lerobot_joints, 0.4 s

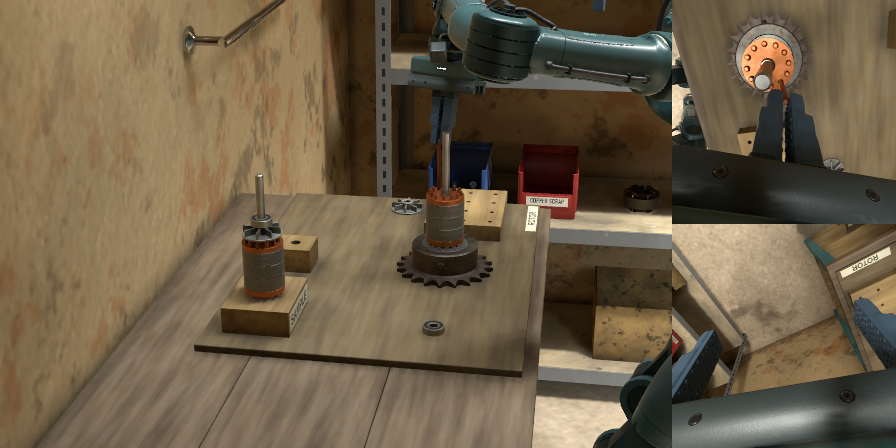R joints 147 54 -108 124 -47 98 -113, 290 -202 1194, 0 0 -100, 0 100 0, 110. L joints 107 46 -99 109 -85 100 146, 433 229 1046, 2 22 -97, 100 -9 0, 5. Torso joints 412. Base. Camera -180 1789 1579, 42 -82 -38, -89 -45 -2
{"right_j1.pos": 147.2, "right_j2.pos": 54.1, "right_j3.pos": -107.5, "right_j4.pos": 123.7, "right_j5.pos": -46.7, "right_j6.pos": 97.5, "right_j7.pos": -112.8, "right_grip.pos": 100, "left_j1.pos": 106.6, "left_j2.pos": 45.9, "left_j3.pos": -99.1, "left_j4.pos": 109.0, "left_j5.pos": -85.3, "left_j6.pos": 99.9, "left_j7.pos": 146.3, "left_grip.pos": 4, "t1.pos": 411.8, "forward.pos": 0.0, "left.pos": 0.0, "turn_left.pos": 0.0}

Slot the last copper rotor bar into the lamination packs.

{"right_j1.pos": 147.3, "right_j2.pos": 54.1, "right_j3.pos": -107.5, "right_j4.pos": 123.6, "right_j5.pos": -46.6, "right_j6.pos": 97.6, "right_j7.pos": -112.8, "right_grip.pos": 100, "left_j1.pos": 103.9, "left_j2.pos": 46.0, "left_j3.pos": -102.2, "left_j4.pos": 110.0, "left_j5.pos": -88.5, "left_j6.pos": 95.7, "left_j7.pos": 147.4, "left_grip.pos": 0, "t1.pos": 411.0, "forward.pos": 0.0, "left.pos": 0.0, "turn_left.pos": 0.0}
